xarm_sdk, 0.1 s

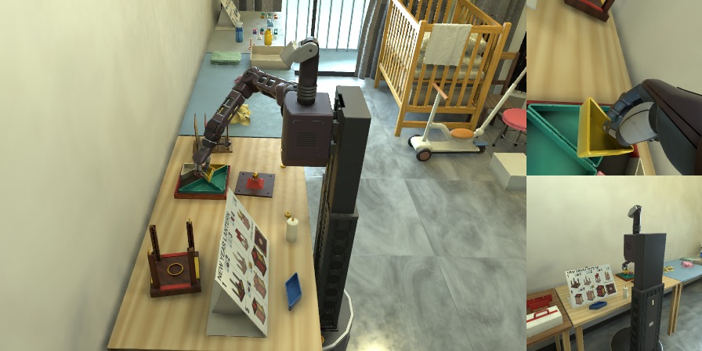R 445 -207 107, -1 -5 -100, 64 77 -5, 0, tips 15 37 102, 18 49 104, 4 46 102, -8 34 56, -18 33 50. Base. Camera 184 1334 1226, 0 -81 -59, -100 -2 2
arm.set_servo_cartesian([445.2, -207.0, 107.0, -177.3, 1.7, 140.5])
arm.set_gripper_position(0)
arm.move_thumb(14.8, 37.4, 102.3)
arm.move_index(18.0, 48.8, 103.5)
arm.move_middle(4.0, 45.5, 101.5)
arm.move_ring(-8.4, 33.7, 55.7)
arm.move_little(-17.9, 32.8, 50.5)
base.move(0.0, 0.0, 0.0)

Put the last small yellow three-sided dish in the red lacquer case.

arm.set_servo_cartesian([466.2, -228.2, 101.5, -178.7, 0.2, 124.7])
arm.move_thumb(15.2, 54.4, 93.6)
arm.move_index(18.0, 41.6, 100.5)
arm.move_middle(4.2, 38.9, 97.8)
arm.move_ring(-8.4, 33.8, 56.1)
arm.move_little(-17.6, 32.0, 50.0)
